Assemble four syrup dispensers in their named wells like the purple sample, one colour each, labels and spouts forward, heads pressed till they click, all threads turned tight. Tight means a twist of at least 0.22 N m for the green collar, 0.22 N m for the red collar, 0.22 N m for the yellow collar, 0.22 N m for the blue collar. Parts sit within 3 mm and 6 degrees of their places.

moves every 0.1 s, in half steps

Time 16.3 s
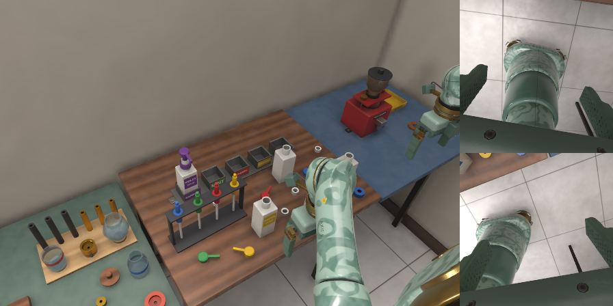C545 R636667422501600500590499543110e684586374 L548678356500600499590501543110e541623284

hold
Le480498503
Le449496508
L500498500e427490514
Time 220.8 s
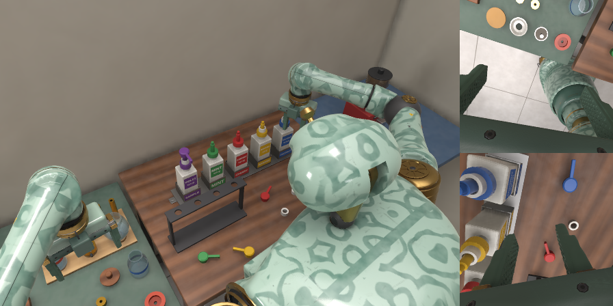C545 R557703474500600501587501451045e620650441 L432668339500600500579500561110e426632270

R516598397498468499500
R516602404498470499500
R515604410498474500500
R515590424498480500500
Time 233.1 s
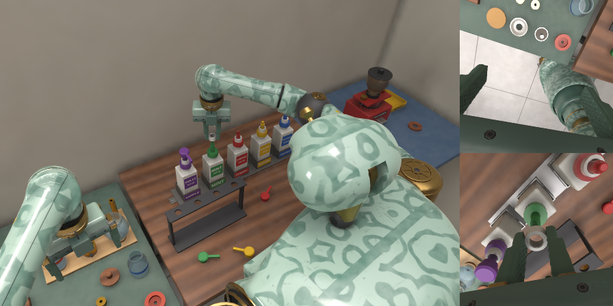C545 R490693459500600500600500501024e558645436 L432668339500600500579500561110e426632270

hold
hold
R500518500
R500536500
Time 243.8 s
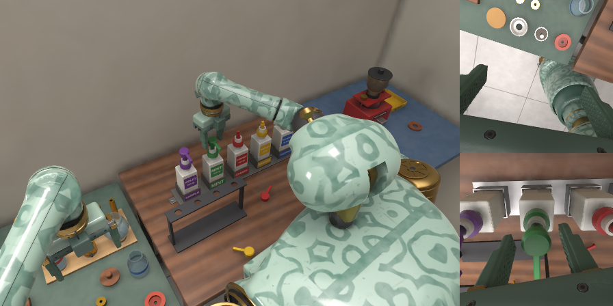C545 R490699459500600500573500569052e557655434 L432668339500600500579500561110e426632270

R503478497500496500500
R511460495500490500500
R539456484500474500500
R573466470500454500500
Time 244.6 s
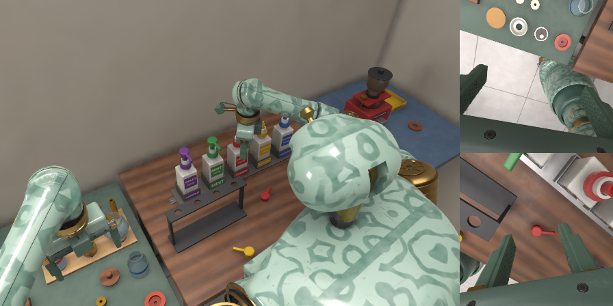C545 R518699447499600501504499600052e584664441 L432668339500600500579500561110e426632270

R591590461500404498500e592574480
R580602464500406498500e582580464
R563610472500414498500e561590448
R547608480500428498500e543590440
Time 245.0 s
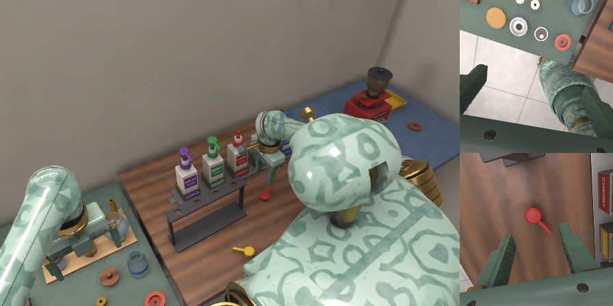C545 R533721441500600500441500581052e602682433 L432668339500600500579500561110e426632269

R528588487500450498500e523570449
R511560495500470500500
R504530499
hold
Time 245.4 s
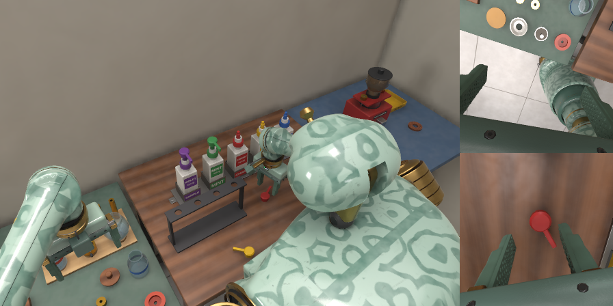C545 R536732440500600500427500568052e605692425 L432668339500600500579500561110e426632270

hold
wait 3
R498500499
hold
hold
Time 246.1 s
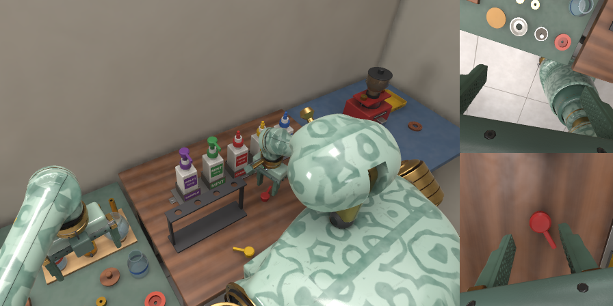C545 R535732440500600500427500568052e605693425 L432668339500600500579500561110e426632270

R502498500
hold
R500502500500498500500
R499516502500496500500
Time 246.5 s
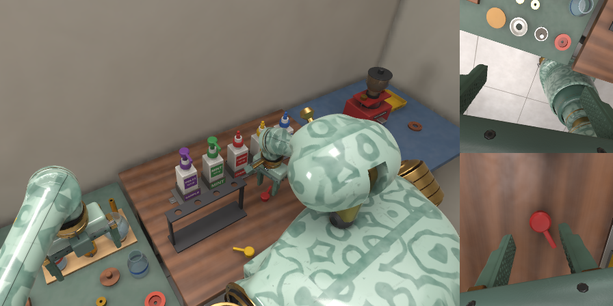C545 R535732440500600500427500568052e605693425 L432668339500600500579500561110e426632270

R498532507502494500500
R496546507502492500500
R497556505500492500500
R499548502
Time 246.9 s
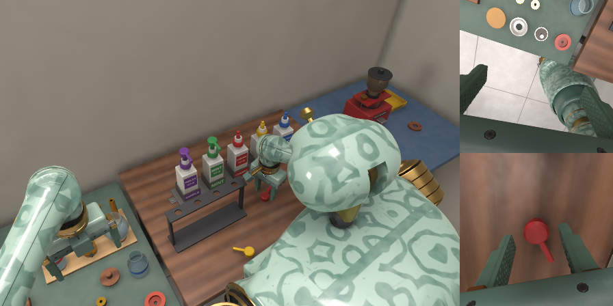C545 R535742441500600500423500564052e603697421 L432668339500600500579500561110e426632270

R500532500
R502516500
Re498506492
R500498500
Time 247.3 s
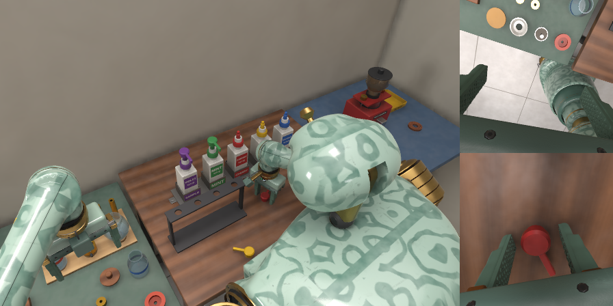C545 R535747441500600500423500564052e603699419 L432668339500600500579500561110e426632270

hold
R500498500500500500470
hold
hold
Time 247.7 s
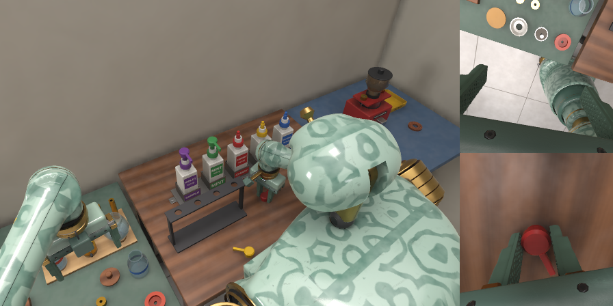C545 R535746441500600500423500564030e603700418 L432668339500600500579500561110e426632270

hold
R500496500
R500482500500504500500
R498460500500512500500
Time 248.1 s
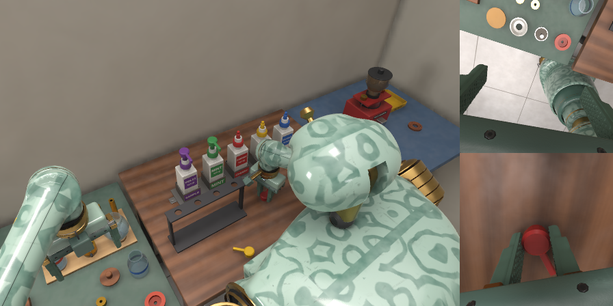C545 R535745441500600500424500564030e603699419 L432668339500600500579500561110e426632270

R494428508500536500500
R490402517500564500500
R483396525498582500500
R477402530498592499500
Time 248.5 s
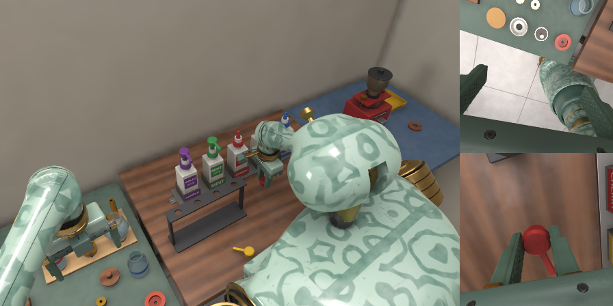C545 R532726445500600500457499590030e601688429 L432668339500600500579500561110e426632270

R474412535498594499500e469426551
R470418538500594500500e469430541
R469422541500594500500e465428535
R466426545500594500500e462428530
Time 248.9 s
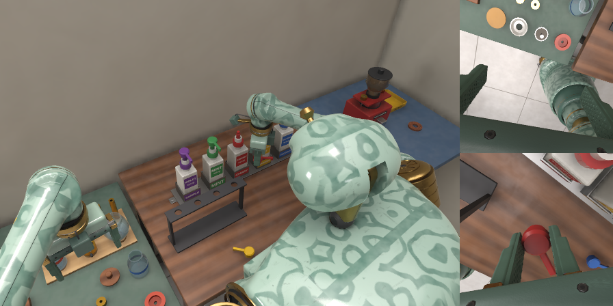C545 R526708453501600500526500597030e594672439 L432668339500600500579500561110e426632270

R461428551500594502500e456430523
R456430556500592502500e448432517
R454436563500584502500e438434509
R452448563500574502500e432446498
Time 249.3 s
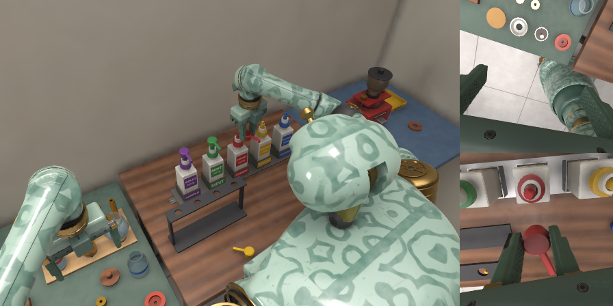C545 R516693465500600499581500559030e582657443 L432668339500600500579500561110e426632270

R464476548502552501500
R478502528502528500500
R491510513502512500500
hold
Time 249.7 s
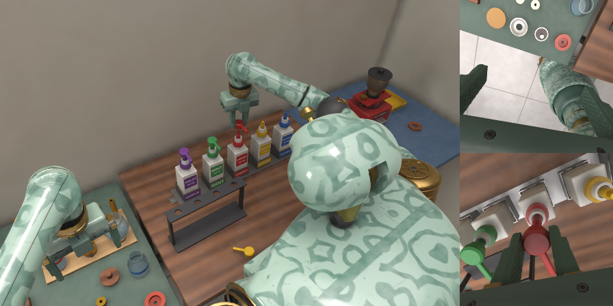C545 R511691473500600500594500535030e574652441 L432668339500600500579500561110e426632270

hold
hold
hold
hold
R502508500
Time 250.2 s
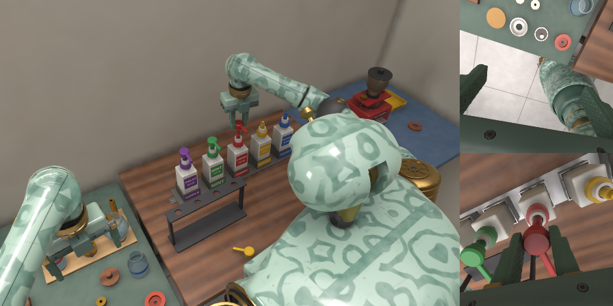C545 R511691473500600500594500535030e574653441 L432668339500600500579500561110e426632270

R502518500
R502522500
R500520500
R500520500
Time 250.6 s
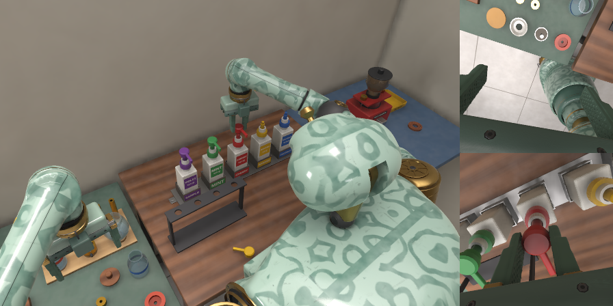C545 R511696473500600500594500535030e574655441 L432668339500600500579500561110e426632270

R500520498
R501524498
R502528500498500500500
R500530500
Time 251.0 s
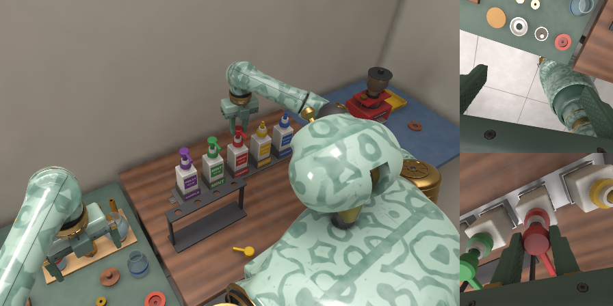C545 R511698473499600501594500535030e574657441 L432668339500600500579500561110e426632270

R500528498
hold
hold
R502514500
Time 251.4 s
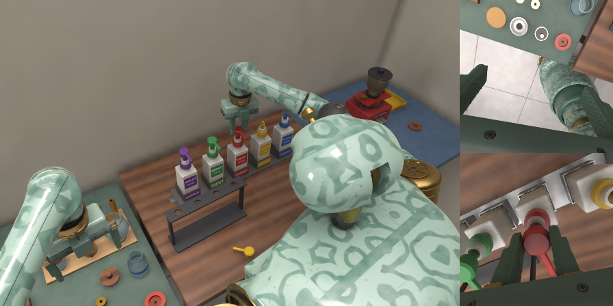C545 R511698473500600500594500535030e574657440 L432668339500600500579500561110e426632270

R502500500
R501490498
R500484498
R501484498
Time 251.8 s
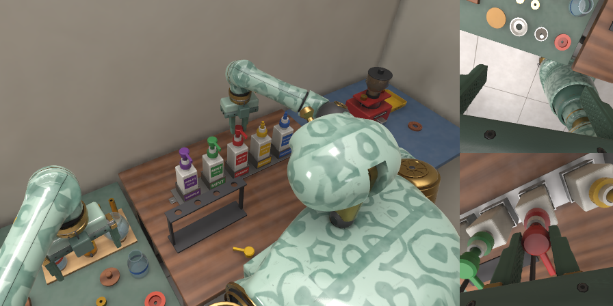C545 R511697473500600500594500535030e574656441 L432668339500600500579500561110e426632270

hold
R500498500
hold
hold
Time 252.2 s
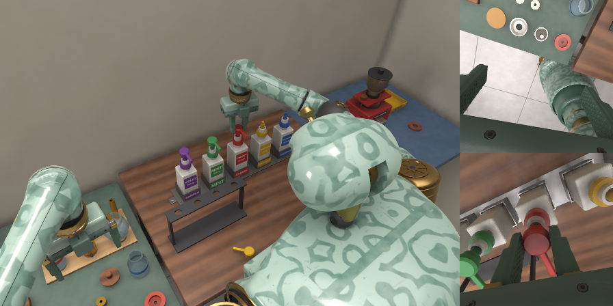C545 R511696473500600500594500535030e574655441 L432668339500600500579500561110e426632270

R502506500
R502514500
R500512500
hold
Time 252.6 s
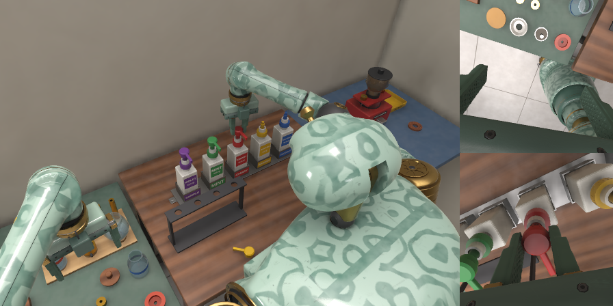C545 R511698473500600499594500535030e574657441 L432668339500600500579500561110e426632270

hold
hold
hold
R502500500500500500522
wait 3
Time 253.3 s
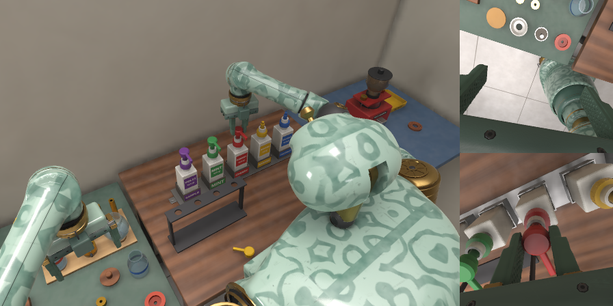C545 R511698473500600500594500535035e574657441 L432668339500600500579500561110e426632270

hold
hold
R500496498
R501478498
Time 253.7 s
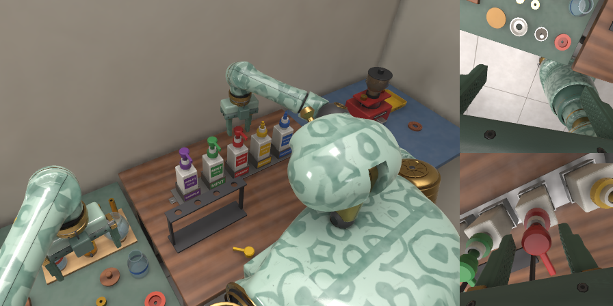C545 R511698473500600500594500535052e574657441 L432668339500600500579500561110e426632270

R502458491500498500500
R503444462500490500500
R507448428500484500500
R513476400500478500500
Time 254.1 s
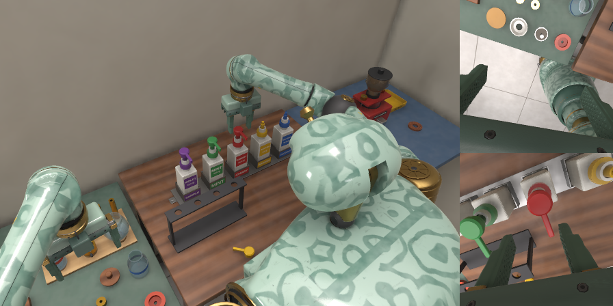C545 R512687462500600501590500543052e578651443 L432668339500600500579500561110e426632270

R516510379500472500500e536516506
R514536373498468499500e527534500
R515548375498466499500e516540496
R514556379498466499500e508544492
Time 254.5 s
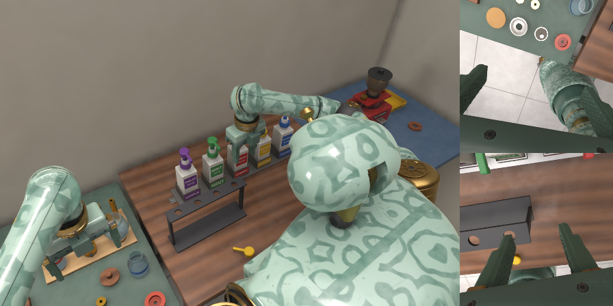C545 R515695436500600501577500563052e584657443 L432668339501600500579500561110e426632270

R514562381498464499500e499550486
R512566382498464499500e491556482
R511570386498464500500e486562477
R512574390498466500500e483566471
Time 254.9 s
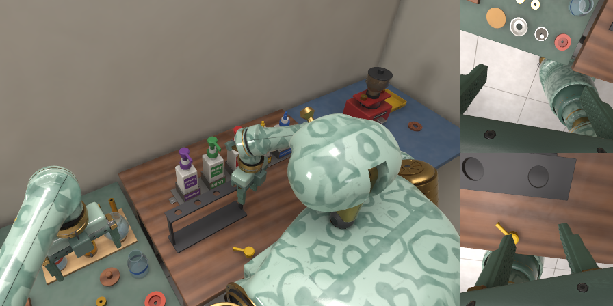C545 R517710411500600500558500582052e583669439 L432668339500600500579500561110e426632270

R511576394498470500500e481570465
R512578398498472500500e481574457
R510578407500476500500e486572452
R507564435500484500500e494558458
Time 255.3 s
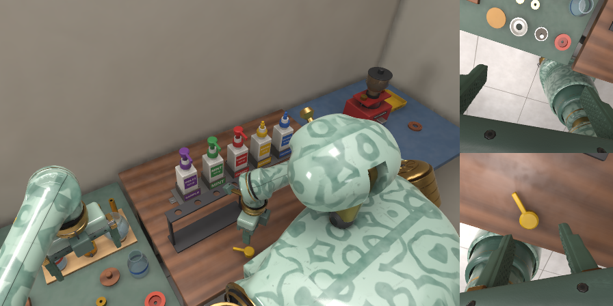C545 R520727390500600500541500591052e579684430 L432668339500600500579500561110e426632270

R505546462498490500500
R503524485
hold
R500500500
hold
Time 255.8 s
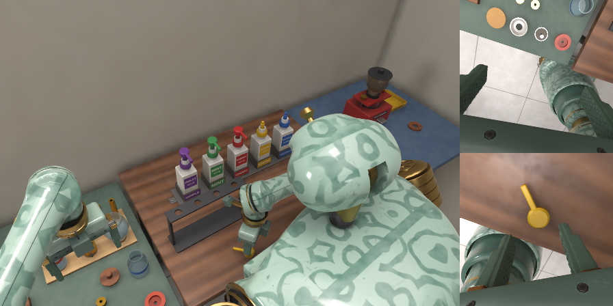C545 R520732387500600499538501592052e580690426 L432668339500600500579500561110e426632270

R500502502
R499516504
R497532505
R497548505
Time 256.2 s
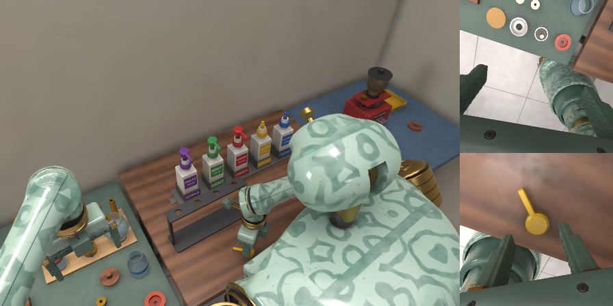C545 R519737388500600499538501592052e581692424 L432668339500600500579500561110e426632270

R499556504
R500548502e516532471
R500532500
R500516498
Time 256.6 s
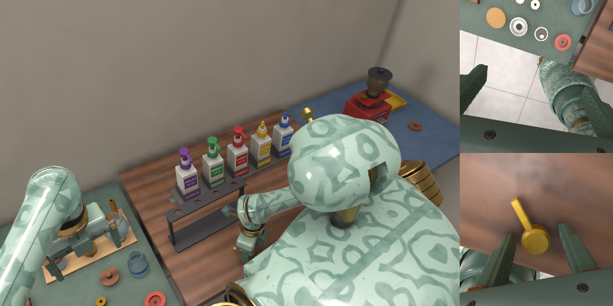C545 R519746388500600499538501592052e584699419 L432668339500600500579500561110e426632270

hold
R502500500
hold
hold
hold
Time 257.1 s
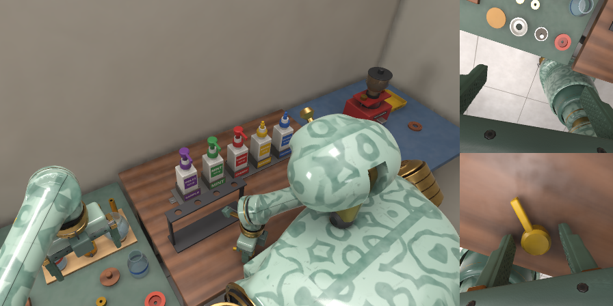C545 R519746388500600499538501592052e585699419 L432668339500600500579500561110e426632270

R500498500502500500470
hold
R500500500
hold
R503492503
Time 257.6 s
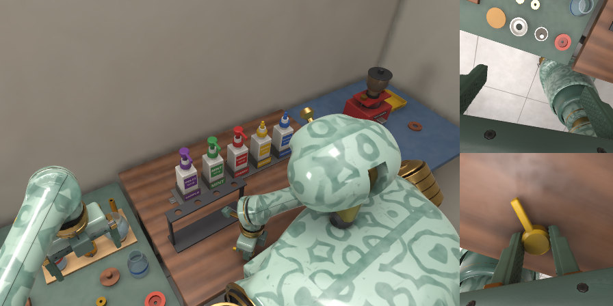C545 R519746388500600500538500592030e584699419 L432668339500600500579500561110e426632270

R509478512500496500500
R521460534500484500490
R534444562500466500500
R541436585500448500500
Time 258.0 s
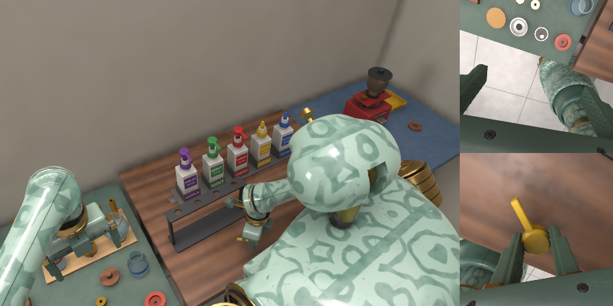C545 R523738396500600500526500597030e589693425 L432668339500600500579500561110e426632270

R542434595500436500500e559450541
R539434600500428500500e558452533
R535434603501422498500e548454527
R529436604501418498500
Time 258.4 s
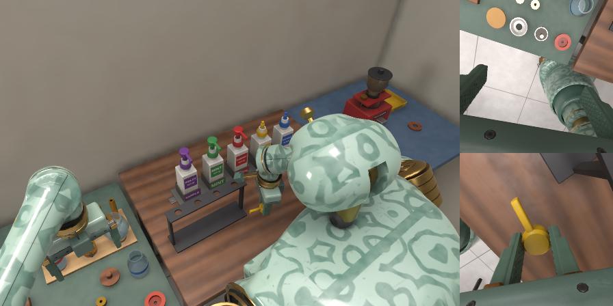C545 R532724417500600500473500596030e601682433 L432668339500600500579500561110e426632270

R524436605502414500500
R520436606502412500500
R516436609502410500500e505476511
R510438609502410500500e495474514
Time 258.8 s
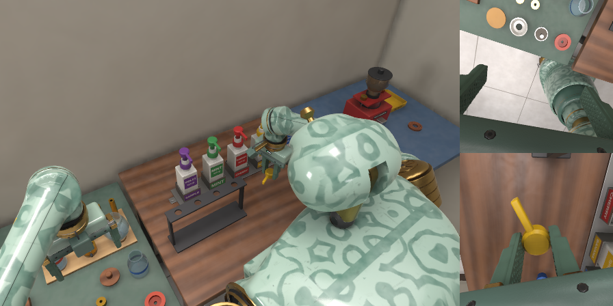C545 R536710441500600500420500560030e606675437 L432668339500600500579500561110e426632269

R504440610502414500500e486460520
R498442612502418500500e479448524
R494444611502422501500e468448522
R488448610502430501500e455448519
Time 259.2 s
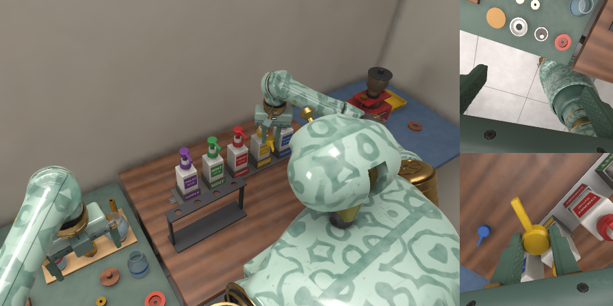C545 R536697465500600499400500502030e601664441 L432668339500600500579500561110e426632270

R482454611502440501500e437456513
R481470591502454501500e438466507
R484492562504470499500e453482501
R492502533504486499500
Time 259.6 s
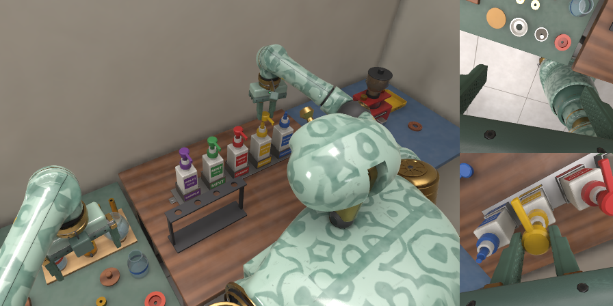C545 R533691484500600499406500467030e588657443 L432668339500600500579500561110e426632270

R497504511502494500500
R498502500
hold
hold
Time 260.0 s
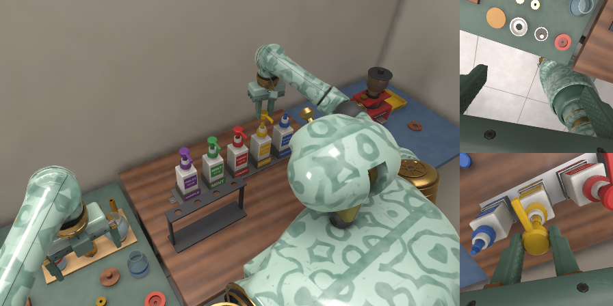C545 R532691486500600500406500465030e587657443 L432668339500600500579500561110e426632270

hold
R500508500
R500518498
R500522498
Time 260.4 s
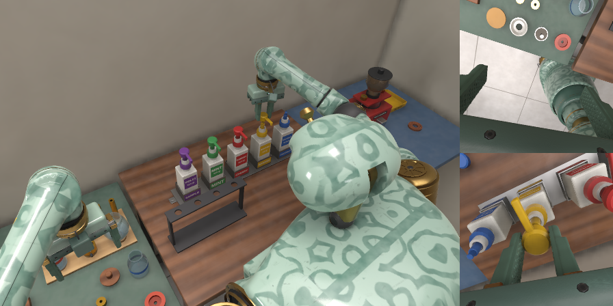C545 R532694486500600500406500465030e587658443 L432668339500600500579500561110e426632270

R502522500
R502522500
R502522500
R500524500
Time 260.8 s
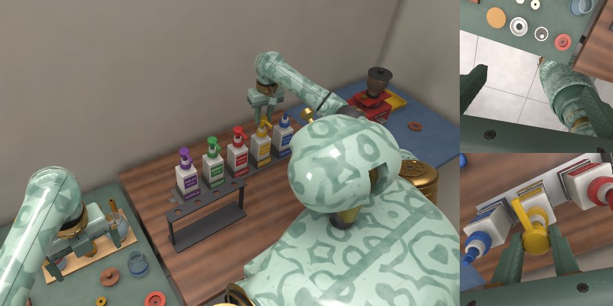C545 R532697486500600500406500465030e587660442 L432668339500600500579500561110e426632270

R500528500500502500500
R500532500
R500534500
hold
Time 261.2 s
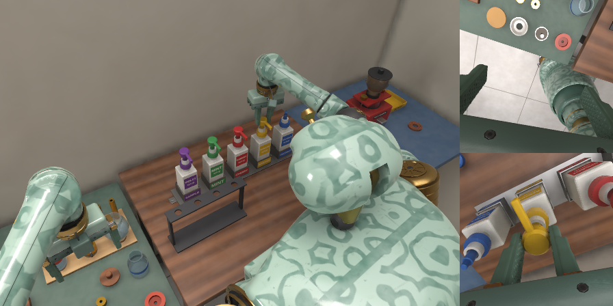C545 R532698486499600501406500466030e587661442 L432668338500600500579500561110e426632270

hold
R502514500
R502502500
R500492500
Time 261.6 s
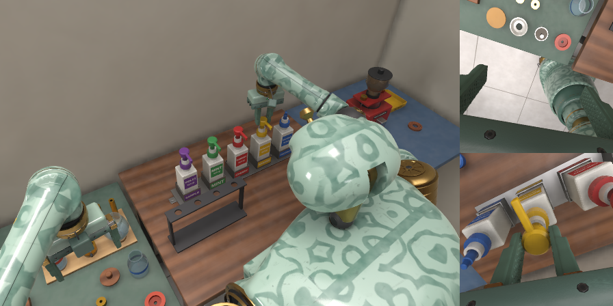C545 R532698486500600500406500466030e587661442 L432668339500600500579500561110e426632270

R500486500
R501486498
R501492498
hold
